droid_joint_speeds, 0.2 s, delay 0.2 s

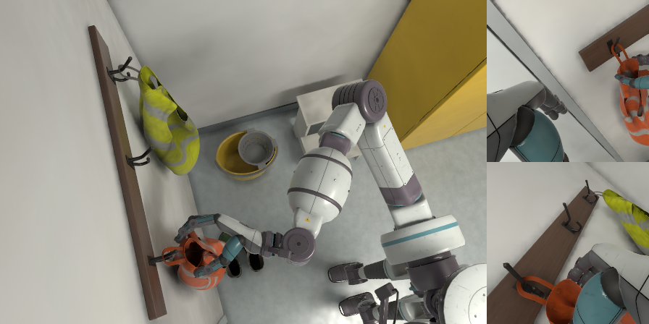R joints -6 125 52 118 45 -75 173, 700 -317 1680, 97 25 -5, 25 -97 0, 68, tips 21 11 153, 30 99 155, 6 98 155. L joints 162 11 -78 62 -79 113 -124, 504 -71 1819, 0 0 -100, -100 0 0, 119, tips 21 14 152, 30 -130 154, 6 -130 154. Torso joints 531. Camera 581 -221 2662, -6 -27 -96, -96 28 -2

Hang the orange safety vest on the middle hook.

[0.00, 0.00, 0.00, 0.00, 0.00, 0.00, 0.00, 0.55, 0.003, 0.074, -0.005, -0.001, -0.043, -0.005, 0.000, 0.000, 0.000, 0.00, 0.00, 0.00, 0.00, 0.00, 0.00, 0.00, 0.00, 0.000, 0.000, 0.000, 0.000, 0.000, 0.000, 0.000, 0.000, 0.000, 0.000]
